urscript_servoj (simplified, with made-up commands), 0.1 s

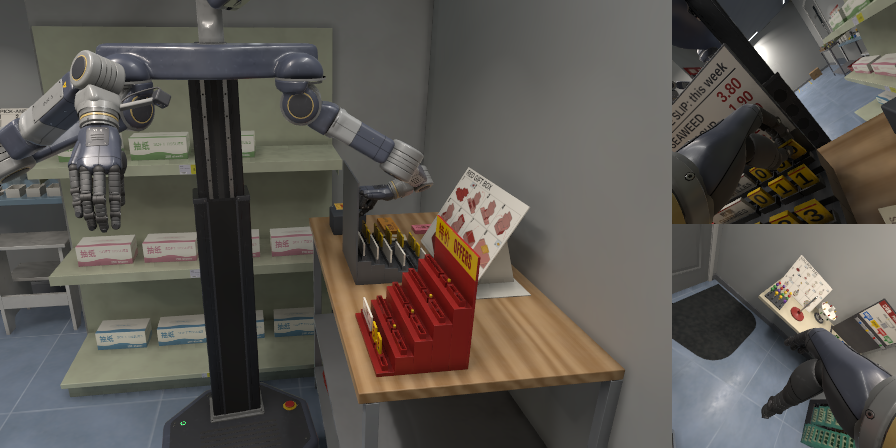R joints 43 81 -59 101 57 -97 44, 532 -191 415, 0 0 -100, 100 0 0, 96, tips 15 -12 123, 21 106 124, 4 106 125, -13 107 122, -28 104 102. L joints 77 60 101 56 -125 -107 127, -106 418 136, -6 -52 -85, 10 85 -53, 1, tips 15 -40 124, 23 -57 125, 6 -56 125, -10 -41 57, -21 -40 52. Torso joints 701. Base. Camera 1415 -47 700, -91 24 -35, 25 97 1
right: servoj([0.7554, 1.4092, -1.0337, 1.7598, 0.9864, -1.6897, 0.7633])
right: rq_move(0)
right: set_thumb([0.015, -0.012, 0.123])
right: set_index([0.021, 0.106, 0.124])
right: set_middle([0.004, 0.106, 0.125])
right: set_ring([-0.013, 0.107, 0.122])
right: set_little([-0.028, 0.104, 0.102])
left: servoj([1.3461, 1.0409, 1.7685, 0.9775, -2.1735, -1.8715, 2.2116])
left: rq_move(252)
left: set_thumb([0.015, -0.040, 0.124])
left: set_index([0.023, -0.057, 0.125])
left: set_middle([0.006, -0.056, 0.125])
left: set_ring([-0.010, -0.041, 0.057])
left: set_little([-0.021, -0.040, 0.052])
set_torso([0.701])
set_base([0.000, 0.000, 0.0000])

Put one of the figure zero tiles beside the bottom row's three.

right: servoj([0.7533, 1.4132, -1.0309, 1.7556, 0.9893, -1.6913, 0.7618])
left: servoj([1.2603, 1.0973, 1.7563, 1.0694, -2.2261, -1.8673, 2.1208])
left: rq_move(255)
left: set_thumb([0.016, -0.050, 0.120])
left: set_index([0.023, -0.051, 0.124])
left: set_middle([0.006, -0.052, 0.123])
set_torso([0.700])
set_base([0.000, 0.000, -0.0001])
